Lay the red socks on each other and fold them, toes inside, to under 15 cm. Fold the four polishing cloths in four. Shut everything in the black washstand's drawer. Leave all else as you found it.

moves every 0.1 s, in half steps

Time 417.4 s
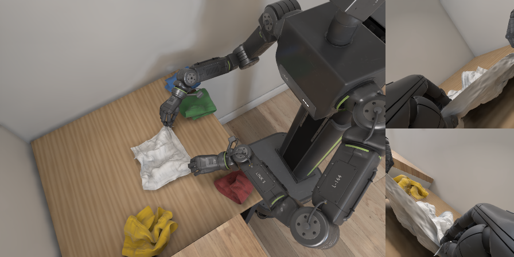C561 R463733380483586452442452434000t512541602i517546605m502547604r489542602l477543592e542719453 L487733335451586512587548513000t512462602i518451606m504453604r489457602l477455592e563679270

R594542541501488503500 L595546542496508500500
R563522526501490503500 L565526527
L539514516
R517502505
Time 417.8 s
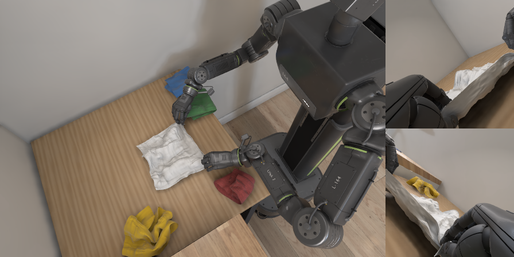C561 R472738384484586452446452431000t512541602i517546605m502547604r489542602l477543592e552718461 L497737339450586512587549510000t512462602i518451606m504453604r489457602l477455592e566685271

hold
hold
hold
R493476495502502494500 L493480495500500494500
R482454491506506492500 L482456491503498488500
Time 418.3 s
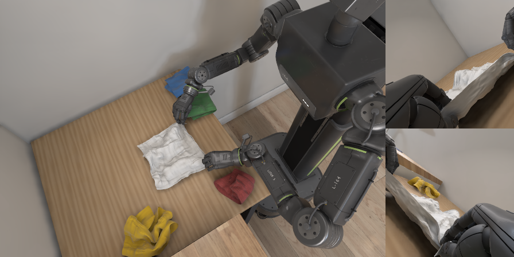C561 R472737384485586452446452431000t512541602i517546605m502547604r489542602l477543592e553718461 L497737340451586512587548510000t512462602i518451606m504453604r489457602l477455592e566685271

R470436483510510487500 L471440486502496484500e478448485
R461432480512512486500 L462436482503496482500e473440487
R454434475512512486500 L457438478504496480500e472436489
R451438473512512486500 L452442476504496480500e473436491
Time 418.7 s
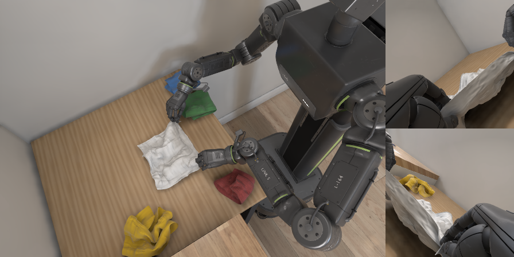C561 R467728382489590458439460431000t512541601i517546605m502547604r489542602l477543592e544718457 L491727337458590513591540513000t512462602i518451606m504453604r489457602l477455592e563677269

R445444471512512486500 L446450473505496478500e474440496
R441452469512512486500 L442456472505496478500e472442499
R436462467512512486500 L439466470507496479500e472448504
R432472465512512486500 L435474469506496481500e471450507
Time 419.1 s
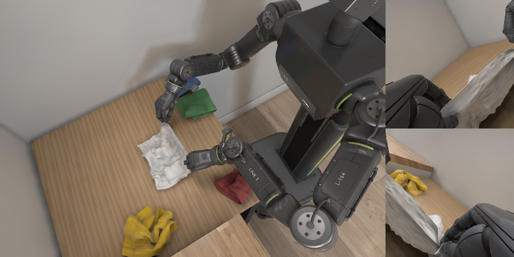C561 R458721377494593465432470433000t512541601i517546605m502548604r489542602l477543592e530716449 L483721333468594514594529516000t512462602i518451606m504453604r489457602l477455592e558668268

R430482465512512486500e412462455 L433484468506496481500
R430492465512512486500e417458459 L431494467504496480500
R430502465512514486500e425460456 L431504467505496478500
R429512467512514487500i499480490 L431514467505496478500
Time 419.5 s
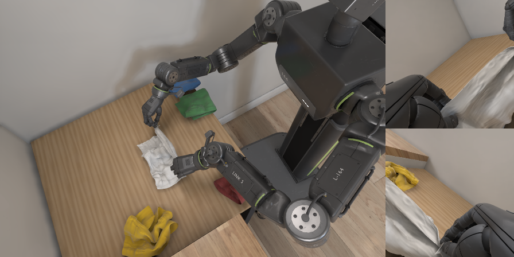C561 R446720372500596471425481436000t512541601i517546605m502548605r489542602l477543592e518711442 L472720328478596516596518519000t512462602i518451606m504453604r489457602l477455592e553662271

R432524465510514487500 L433526468507496479500
R434534466510514487500 L433536468507496479500
R438546468510514487500 L438546468505498478500
R441554471512514487500 L442554472505498478500
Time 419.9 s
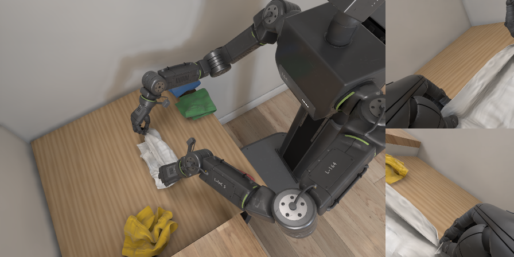C561 R437724367505597476420489440000t512541601i518546605m502548605r489542602l477543592e510706433 L462724324488598519597508522000t512462602i518451606m504453604r489457602l477455592e547661277

R446562473512514487500 L448562474505498478500
R452566476511514489500 L453568476505496478500
R459570479511514489500 L459574479505496478500
R466570484511514489500 L466574484505496478500
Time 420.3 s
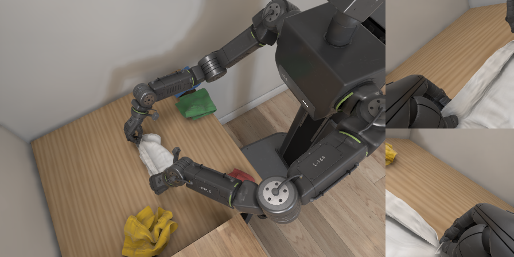C561 R428736363512598481415500447000t512541601i518546605m502548605r489542602l477543592e505702423 L453736319502598521597493523000t512461602i518451605m504453604r489457602l477455592e540665286

R477552488508512492500 L477554488
hold
hold
hold
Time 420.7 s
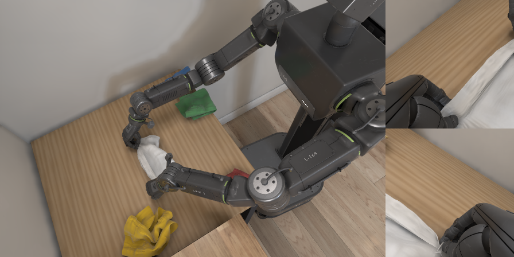C561 R425743361515598484413505451000t512541601i518546605m502548605r489542602l477543592e503699418 L450742318508597523596486524000t512461602i518451605m504453604r489457602l477455592e537670293

hold
hold
R499498502t505526483 L501500498
R497498501t504518490i499485493m501493497r500502500l500502500 Lt502492497i500509497m500502500r500498500l500498500
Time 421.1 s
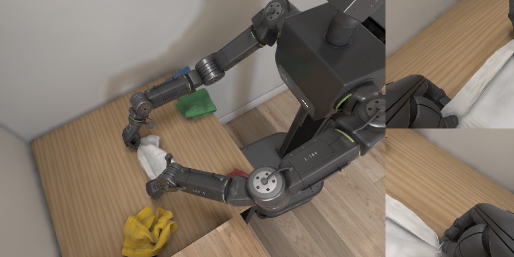C561 R425743361515598484413505451000t512541601i518546605m502548605r489542602l477543592e503699418 L450743318508597523596486524000t512461602i518451605m504453604r489457602l477455592e537670293

R496496498t501501499i499496498m501499499r500506500l500505500 L499498497t501502501i500503499m500499501r500495500l500495500
R496496498t500490503i498502500m501501501r500507500l500505500 L499498497t501510502i500498500m500496501r500493500l500494500
Rt498483503i495507500m501506501r501507499l499508500 L499498497t500513502i499495500m500494501r500493499l500492500
R499498497t500485503i497502499m501502500r500504500l500505500 L498498499t500510502i499497500m500497501r500496500l500496500
